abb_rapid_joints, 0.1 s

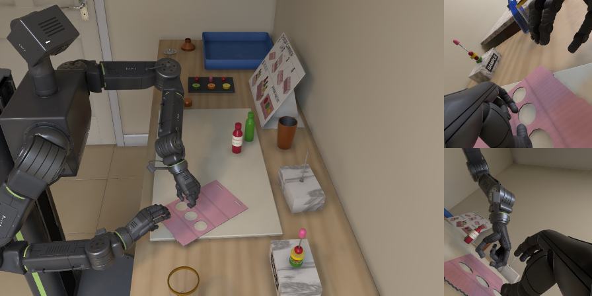R joints -39 13 17 133 107 -41 -83, 346 -182 89, 65 50 -57, 45 34 82, 45, tips 12 11 104, 18 69 105, 3 68 105, -10 69 102, -23 70 92. L joints 87 17 -111 109 46 -46 60, 427 -86 49, 0 0 -100, -61 79 0, 11, tips 14 -22 90, 15 -55 91, 5 -37 61, -8 -34 55, -18 -33 50. Torso joints 712. Base. Camera 429 -1020 1009, 9 78 -61, 100 -9 3
T_ROB_R: MoveAbsJ [-39.5,12.5,16.9,133.4,106.8,-40.7,-82.8], vmax, fine, tool0;
T_ROB_R: g_MoveTo 45.1;
T_ROB_R: Set_thumb [12.3,10.7,104.3];
T_ROB_R: Set_index [17.7,68.6,105.4];
T_ROB_R: Set_middle [3.4,68.4,105.4];
T_ROB_R: Set_ring [-10.5,68.8,102.3];
T_ROB_R: Set_little [-23.0,70.0,92.0];
T_ROB_L: MoveAbsJ [87.4,16.9,-111.0,109.4,46.4,-46.5,60.5], vmax, fine, tool0;
T_ROB_L: g_MoveTo 11.0;
T_ROB_L: Set_thumb [14.0,-22.3,89.9];
T_ROB_L: Set_index [14.6,-55.2,90.5];
T_ROB_L: Set_middle [5.0,-36.6,61.5];
T_ROB_L: Set_ring [-8.2,-33.6,55.0];
T_ROB_L: Set_little [-17.6,-32.8,49.6];
Set_torso [711.9];
Set_base [0.0,0.0,0.0];

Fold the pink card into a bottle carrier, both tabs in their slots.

T_ROB_R: MoveAbsJ [-39.7,13.1,16.1,132.3,108.0,-40.1,-84.8], vmax, fine, tool0;
T_ROB_R: Set_thumb [12.2,10.3,104.4];
T_ROB_R: Set_index [17.7,68.3,104.6];
T_ROB_R: Set_middle [3.3,68.2,105.4];
T_ROB_R: Set_ring [-10.5,69.4,102.3];
T_ROB_L: g_MoveTo 12.8;
T_ROB_L: Set_thumb [14.0,-21.8,90.0];
T_ROB_L: Set_index [13.8,-58.0,91.9];
T_ROB_L: Set_middle [4.9,-36.7,61.7];
T_ROB_L: Set_ring [-8.2,-34.0,55.7];
T_ROB_L: Set_little [-17.2,-32.7,49.9];
Set_base [0.0,-0.1,0.0];
